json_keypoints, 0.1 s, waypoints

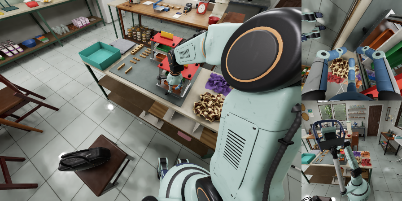R 491 86 984, 9 -10 -99, 89 -43 12, 30, tips 0 -23 147, 19 11 147, -20 11 147. Base. Camera 43 213 1507, 55 3 -84, 5 -100 0
{"arm": {"points": [480.2, 98.2, 1102.8, 468.5, 96.9, 980.8, 512.8, 75.4, 986.9], "thumb": [0.0, -23.2, 146.8], "index": [19.4, 11.2, 146.9], "middle": [-20.0, 11.1, 147.0]}, "base": [0.0, 0.0, 0.000]}

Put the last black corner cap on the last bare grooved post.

{"arm": {"points": [508.1, 114.6, 1063.1, 500.6, 110.6, 940.8, 544.2, 88.0, 949.1], "thumb": [0.0, -22.6, 147.1], "index": [19.5, 11.4, 146.7], "middle": [-19.8, 11.0, 146.9]}}
